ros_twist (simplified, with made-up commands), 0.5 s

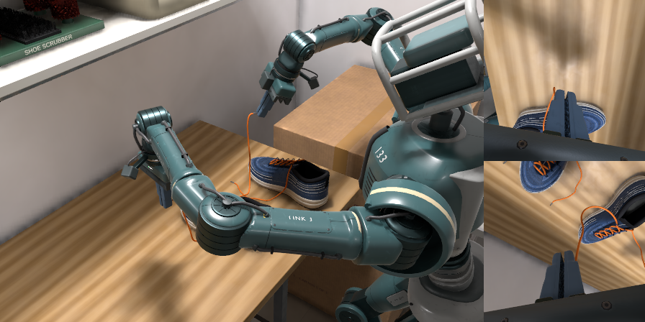R 467 -129 304, 43 9 -90, -62 76 -22, 3. L 562 211 222, 0 1 -100, 91 -40 -1, 3. Base. Camera 24 884 919, 37 -73 -57, -90 -43 -3

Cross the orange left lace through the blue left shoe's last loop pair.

right_twist: {linear: {x: 0.095, y: 0.052, z: -0.084}, angular: {x: -0.38, y: 0.35, z: 1.35}}
right_gripper: {position: 0.000}
left_twist: {linear: {x: 0.057, y: -0.122, z: -0.053}, angular: {x: 0.02, y: -0.10, z: -0.66}}
left_gripper: {position: 0.000}
cmd_vel: {linear: {x: 0.000, y: 0.000}, angular: {z: 0.000}}
